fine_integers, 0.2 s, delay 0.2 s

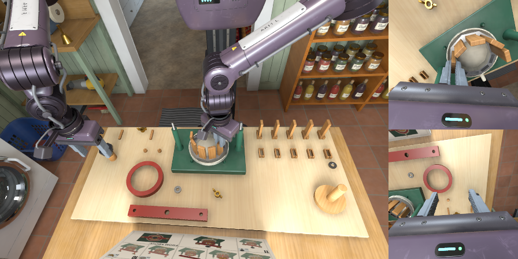R 546 -360 244, 0 0 -100, -4 -100 0, 65. L 436 -8 133, 0 0 -100, -59 -80 0, 8. Base. Camera 832 -1 728, -60 -13 -79, -7 99 -11
54580,-35976,24368,31409,-616,-5,6501,43600,-762,13314,-29807,9801,37,800,0,0,0

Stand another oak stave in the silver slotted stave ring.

54595,-35978,24358,31405,-614,-7,6501,43646,-797,12926,-29809,9810,7,0,-2,-9,1
